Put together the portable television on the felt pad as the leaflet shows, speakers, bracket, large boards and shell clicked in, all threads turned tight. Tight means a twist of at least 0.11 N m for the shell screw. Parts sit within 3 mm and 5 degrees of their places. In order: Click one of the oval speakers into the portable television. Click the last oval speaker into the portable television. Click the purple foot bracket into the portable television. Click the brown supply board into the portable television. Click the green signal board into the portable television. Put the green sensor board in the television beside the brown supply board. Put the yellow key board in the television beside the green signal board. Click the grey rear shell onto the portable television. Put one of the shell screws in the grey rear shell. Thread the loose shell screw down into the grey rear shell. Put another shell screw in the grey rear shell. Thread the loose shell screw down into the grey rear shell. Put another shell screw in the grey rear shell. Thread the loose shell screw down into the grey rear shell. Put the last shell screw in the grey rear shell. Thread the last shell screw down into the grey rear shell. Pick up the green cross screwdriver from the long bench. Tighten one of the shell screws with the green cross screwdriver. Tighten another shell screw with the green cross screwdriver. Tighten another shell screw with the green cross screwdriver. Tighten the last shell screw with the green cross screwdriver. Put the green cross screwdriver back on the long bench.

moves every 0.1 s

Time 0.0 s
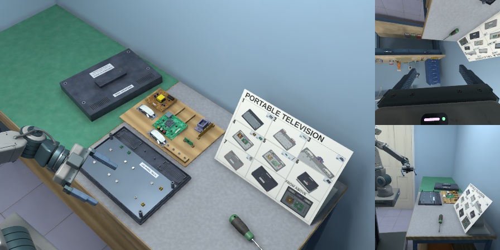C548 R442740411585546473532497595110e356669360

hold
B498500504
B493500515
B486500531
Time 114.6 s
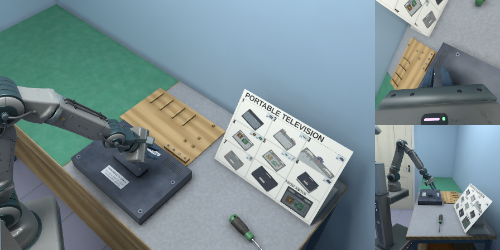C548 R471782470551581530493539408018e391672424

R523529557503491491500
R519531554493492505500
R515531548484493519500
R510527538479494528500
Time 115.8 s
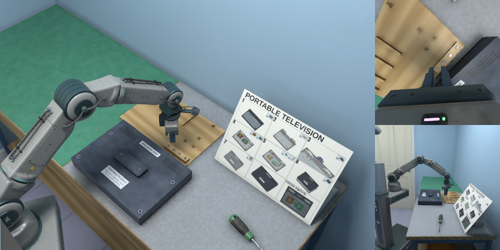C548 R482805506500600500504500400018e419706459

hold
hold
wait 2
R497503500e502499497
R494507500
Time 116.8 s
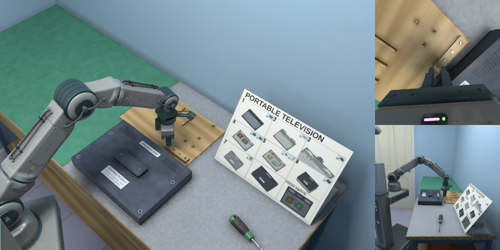C548 R478812506500600500504500400018e419707460

R498512499
R499508500
hold
hold
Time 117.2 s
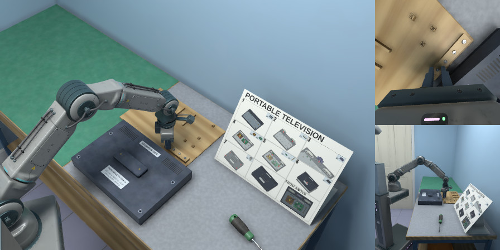C548 R478816506499600500504500400018e420709460

hold
hold
R500500500500500500482
hold
hold
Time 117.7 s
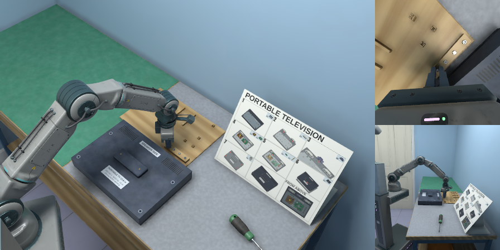C548 R478815506499600500504500400008e420709460

hold
R500498499
R500496499
R500491500
R500485500
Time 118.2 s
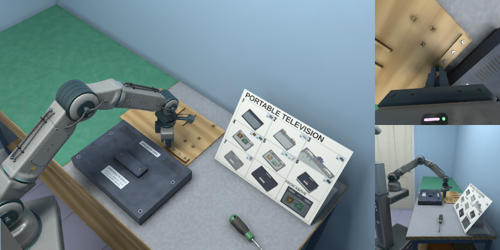C548 R478814506499600500504500400008e420708460

R496481499500495500500
R491479497500488500500
R481480495500476500500
R471480493500462500500
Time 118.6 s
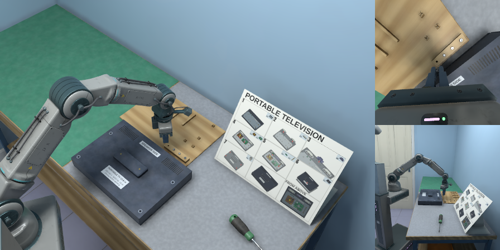C548 R474806505500600500521500402008e417701457

R462482491500451500500
R458485490500446500500
R457490489500444500500
R457494489500443501500
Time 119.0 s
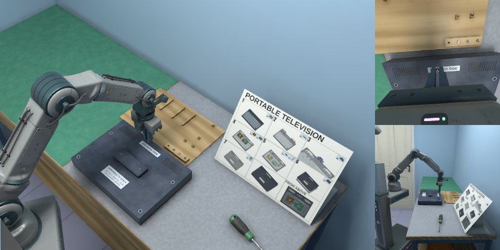C548 R458800501500600500581500442008e410690448

R457497489500443501500
R457499490500443500500e492485479
R457500490500443500500
R457500489500443500500
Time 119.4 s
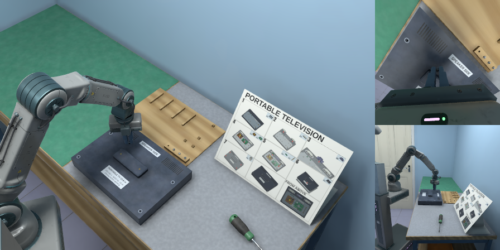C548 R440799497500600500598500519008e406683439

R457500489500444500500
R457500489500444500500
R457500489500443501500
R457500490500443501500
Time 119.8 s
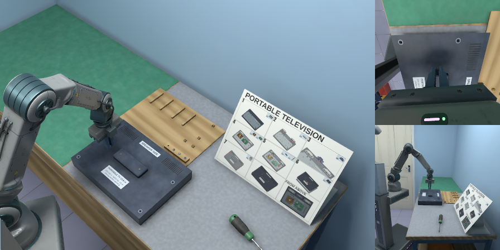C548 R422799492500600501554500584008e401678433

R458501490500443500500e495494487
R457502490500443500500
R458503489500445500500
R460503490500448500500
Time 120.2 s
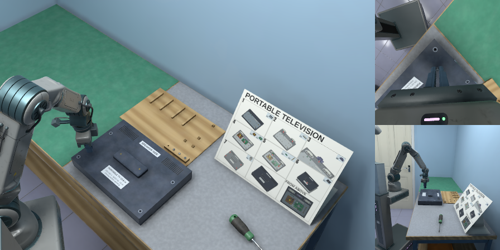C548 R405800488500600500477500597008e399676429

R467503492500456500500
R476502494500468501500
R486501496500482501500
R495501499500492500500
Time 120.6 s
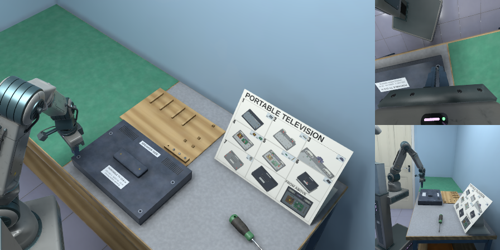C548 R394801485500600501434499576008e398675427

R499501500
hold
hold
hold
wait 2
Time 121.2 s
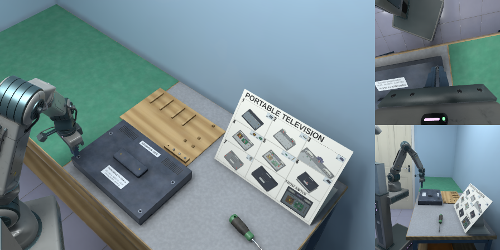C548 R394801485500600500433500574008e398675428

R502502501
R503505503499500500500
R503508503
R502509503
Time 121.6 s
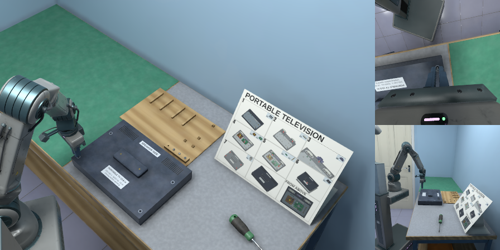C548 R395803486500600499433500574008e400676429

R501509501
R501508500
R501507500
R500506500
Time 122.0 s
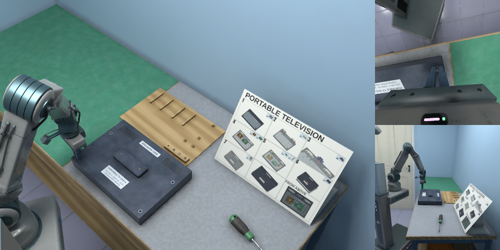C548 R395806486500600500433500574008e401678432

hold
hold
hold
R500501500500524500500
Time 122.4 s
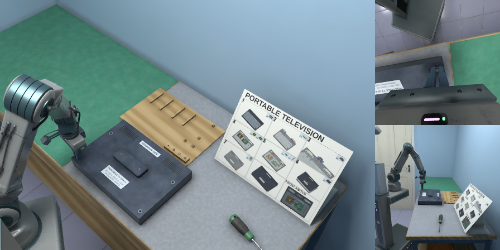C548 R395807486500600500435500576008e402678433

R500500500500547500500
R500500500500559500500
R500500499500560500500
R500500499500560500500
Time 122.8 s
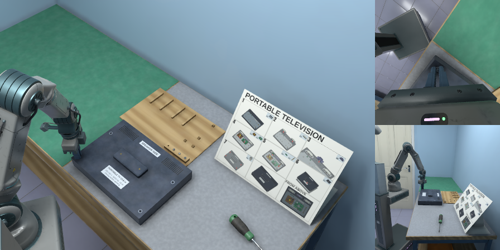C548 R395807486499600500511500599008e395676435

R500500499499560499500
R500500499499560499500
R500500499499560500500
R500500499500559500500e489498504
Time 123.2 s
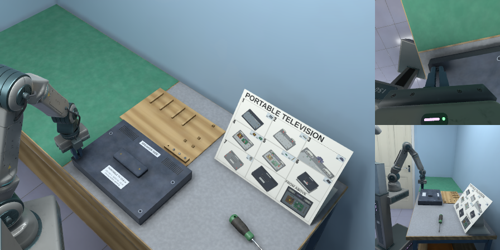C548 R395807486500600500582500557008e388675438

R500500499500559500500
R499500499499560500500
R499500499499560500500
R499500499499559500500
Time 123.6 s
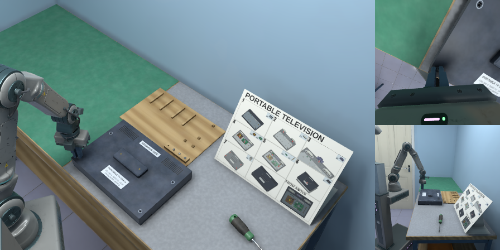C548 R395807486500600500597500477008e383674440

R499500499500559500500
R499500499500560500500
R499500499499560500500
R498500499499559500500
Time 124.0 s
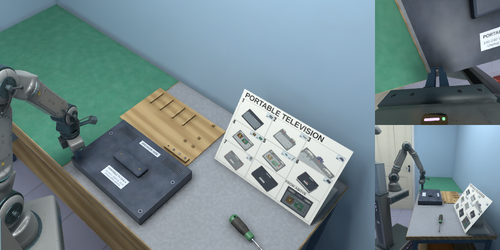C548 R396807486500600500547500412008e377674442

R498500499499559500500
R498500500500560500500
R499500500500560500500e491501505
R499500500500559500500
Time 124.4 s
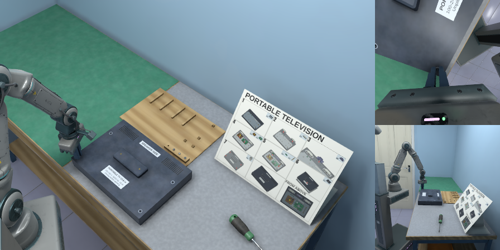C548 R396807486500600500465500406008e372674445

R499500500500559500500
R499500500500560500500
R499500501500560500500
R499500501500559500500
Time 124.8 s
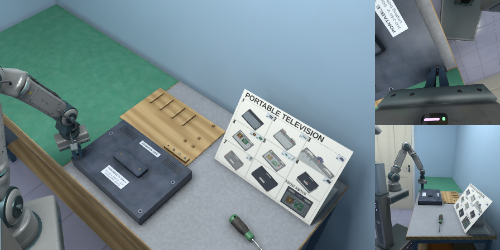C548 R395807486500600500407500464008e367675447

R499500501500555500500
R499500501500536500500
hold
hold
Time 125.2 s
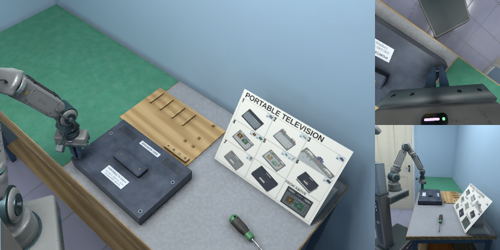C548 R395807486500600500400500506008e363675449

hold
R500500501500500500510
R500500501500500500509
hold
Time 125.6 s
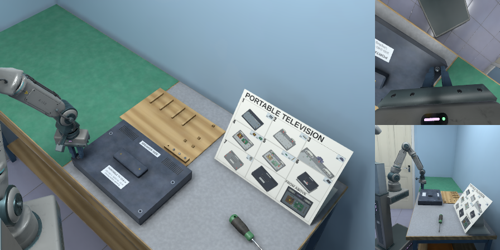C548 R395807486500600500400500506017e363675449

hold
R500500500500487501500
R499500499500464501500
R500499499500447500500
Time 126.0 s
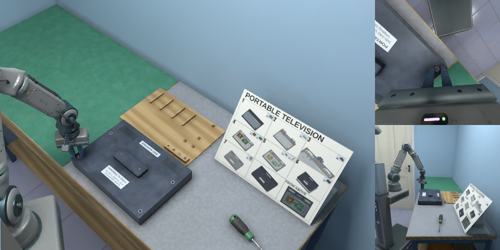C548 R395807486499600500403499474017e365675448

R500499499500441500500
R500500500500440500500e517498492
R501500500500440500500
R501500500501441501500
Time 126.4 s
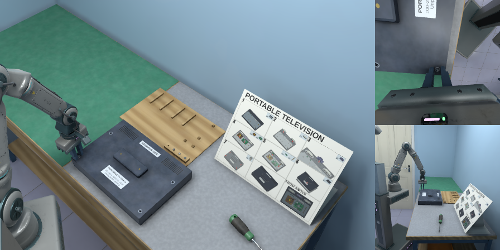C548 R396807486500600500455500411017e371674445

R499500500500441501500
R500500500500441500500
R500500500500440500500
R500500500500440501500
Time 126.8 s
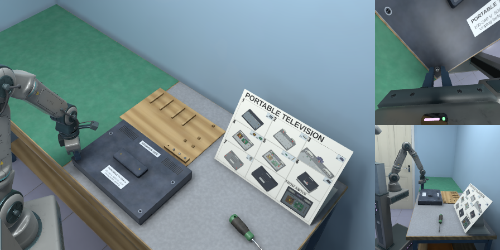C548 R395807486500600500537500407017e375674443

R500500500500441501500
R500500500500441500500
R500500499500440500500
R500500500500440500500
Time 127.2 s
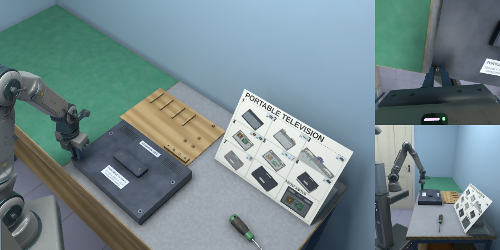C548 R395807486500600500594500466017e380674441

R500500500500441500500
R500500500500441500500e516501494
R500500500500440501500
R501500500500440501500
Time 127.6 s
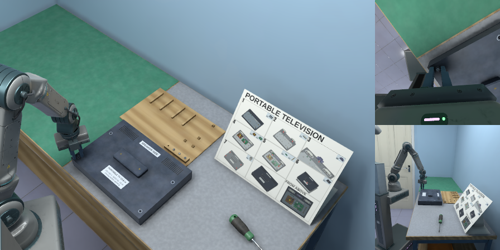C548 R395807486500600499588501548017e386674439

R500500500500441500500
R499500500500441500500
R500500500500441501500
R501500500500440501500
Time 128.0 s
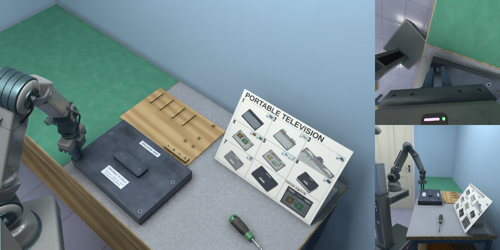C548 R395807486500600499523501597017e392676437

R500500500501440500500
R499500500501441500500
R500500500500441500500e522507491
R500500500500453500500
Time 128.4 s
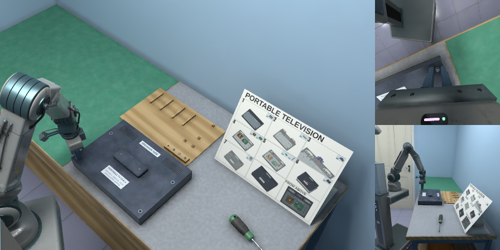C548 R395807486500600500443500582017e399677433

R500500500500475501500
hold
R500500500500500500500
hold
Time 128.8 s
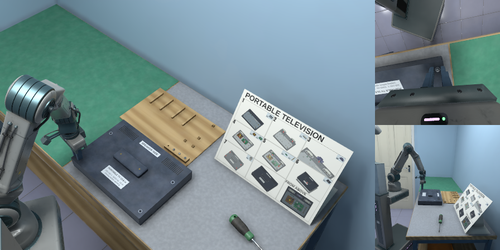C548 R395807486500600500433500574017e402679432

hold
R500500500500500500484
hold
hold
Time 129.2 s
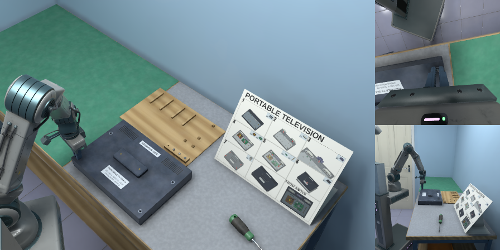C548 R395807486500600500433500574008e402679432

hold
R500500500500513500500
R500500500500536500500
R500500500500553500500
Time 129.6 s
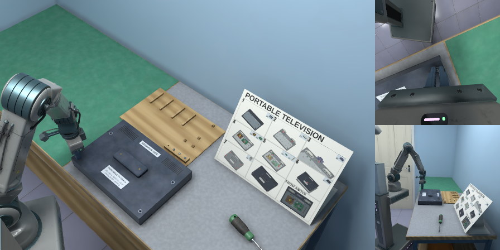C548 R395807486500600500460500592008e400678433

R500500500500559500500
R500500500500559499500
R500500500499559499500
R500500500499559500500
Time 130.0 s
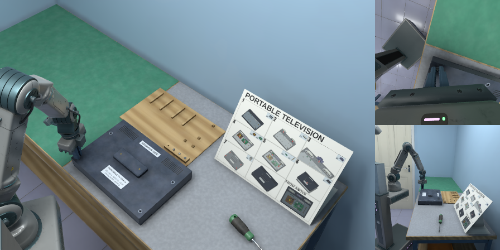C548 R395807486500600500541500591008e392675436

R500500499500560500500
R500500499500560500500
R500500499499559500500
R500500499499559500500
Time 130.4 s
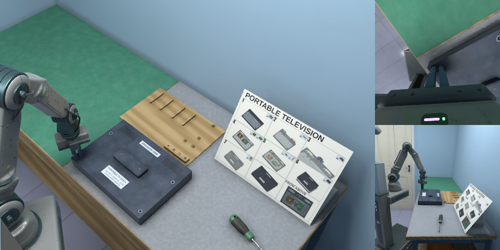C548 R395807486500600500596500530008e386674439

R500500499499560500500
R500500499500560500500
R499500499499559500500
R499500499499559500500
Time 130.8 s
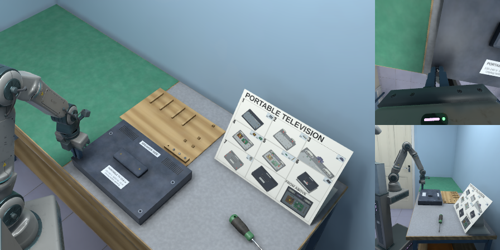C548 R396807486500600500585500448008e380674441

R499500499499559500500e491500505
R499500499500560500500
R499500499500560500500
R499500500499559500500
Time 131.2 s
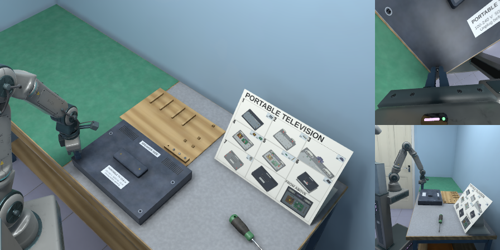C548 R396807486500600500517500401008e376674443

R499500500499559500500
R499500500500559500500
R499500500500560500500
R499500500500560500500
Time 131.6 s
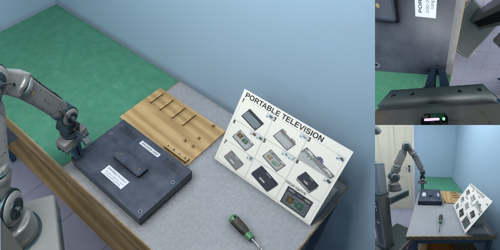C548 R396807486500600500446500416008e370674446

R499500500500559500500
R499501500500559500500
R499501500499559500500e488503506
R499500500499547500500
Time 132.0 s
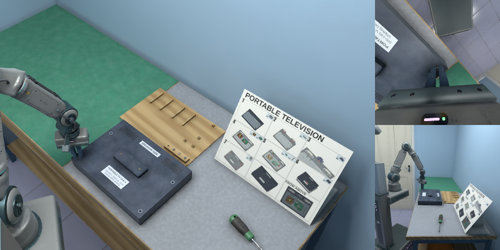C548 R395807486500600500400500493008e365675448

R499500500500525500500
hold
hold
R500500500500499500510
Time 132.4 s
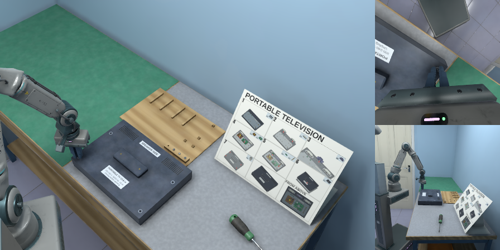C548 R395807486500600500400500506010e363675449

R500500500500499500508
R500500500500495500500
R500500500500476500500
R500500500500455500500
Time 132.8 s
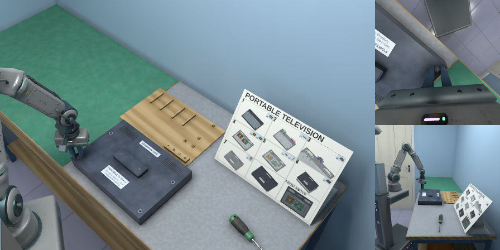C548 R395807486500600500401500485016e364675448

R500500500500443501500
R500500500500440501500
R500500500500440500500
R500500500500440500500
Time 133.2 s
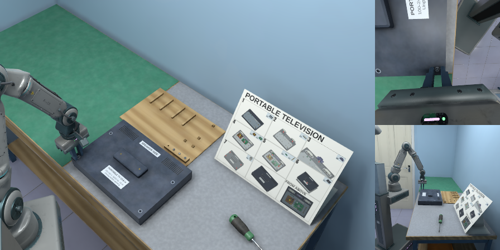C548 R395807486500600500446500416016e369674446

R500500500500440500500
R500500500500441501500
R500500500500441501500e516499494
R500500500500441500500
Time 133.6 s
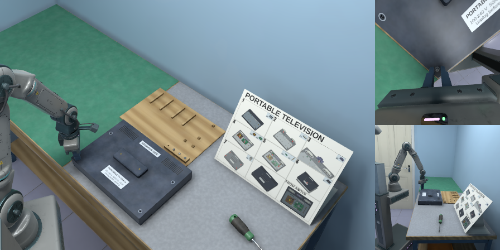C548 R395807486500600499527500404016e375674444

R500500500501440500500
R499500500500440501500
R500500500500441501500
R501500500500441500500
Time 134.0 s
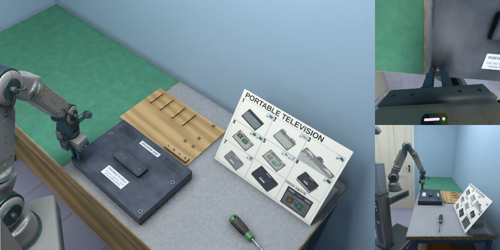C548 R395807486499600500590500456016e380674442

R500500500500440500500
R500500500500440500500
R500500500500441500500
R500500500500441500500e517502493
